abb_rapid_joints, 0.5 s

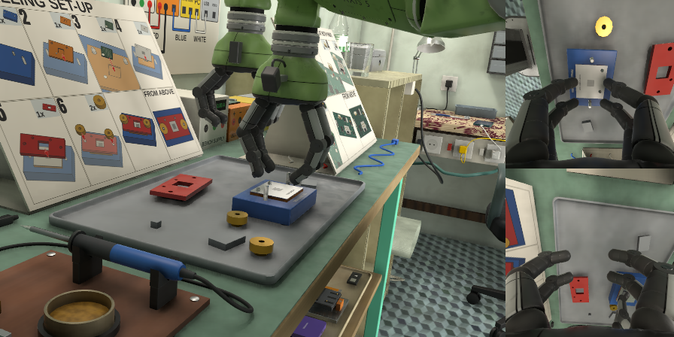R joints -8 12 37 49 138 123 -42, 572 -125 85, 0 1 -100, -99 -13 0, 50, tips 18 -33 132, 18 33 132, -18 33 132, -18 -33 132. L joints -30 -7 47 60 137 123 -13, 451 -12 60, 0 0 -100, 100 1 0, 36, tips 18 27 146, 18 -25 146, -18 -25 145, -18 25 146. Torso joints 805. Base. Camera 231 619 222, 37 -90 -24, -91 -40 8
T_ROB_R: MoveAbsJ [-8.3,12.5,37.4,49.0,137.9,122.6,-41.6], vmax, fine, tool0;
T_ROB_R: g_MoveTo 49.6;
T_ROB_R: Set_thumb [18.4,-32.8,132.0];
T_ROB_R: Set_index [18.4,32.9,132.0];
T_ROB_R: Set_middle [-18.4,33.2,132.1];
T_ROB_R: Set_ring [-18.4,-33.0,132.0];
T_ROB_L: MoveAbsJ [-29.6,-6.8,46.6,59.6,137.4,123.0,-12.7], vmax, fine, tool0;
T_ROB_L: g_MoveTo 36.3;
T_ROB_L: Set_thumb [18.4,27.0,145.9];
T_ROB_L: Set_index [18.4,-25.3,145.5];
T_ROB_L: Set_middle [-18.4,-25.2,145.5];
T_ROB_L: Set_ring [-18.4,24.9,145.5];
Set_torso [805.0];
Set_base [0.0,0.0,0.0];

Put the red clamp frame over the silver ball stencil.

T_ROB_R: MoveAbsJ [-13.5,17.4,33.1,46.6,139.5,119.7,-34.8], vmax, fine, tool0;
T_ROB_R: g_MoveTo 49.7;
T_ROB_R: Set_thumb [18.4,-32.8,132.9];
T_ROB_R: Set_index [18.4,32.6,131.8];
T_ROB_R: Set_middle [-18.4,32.6,132.4];
T_ROB_R: Set_ring [-18.4,-32.6,132.3];
T_ROB_L: MoveAbsJ [-17.7,-23.8,56.3,71.6,132.5,130.4,-21.2], vmax, fine, tool0;
T_ROB_L: g_MoveTo 44.0;
T_ROB_L: Set_thumb [18.4,30.1,147.2];
T_ROB_L: Set_index [18.4,-29.9,147.1];
T_ROB_L: Set_middle [-18.4,-30.1,146.6];
T_ROB_L: Set_ring [-18.4,29.8,147.1];
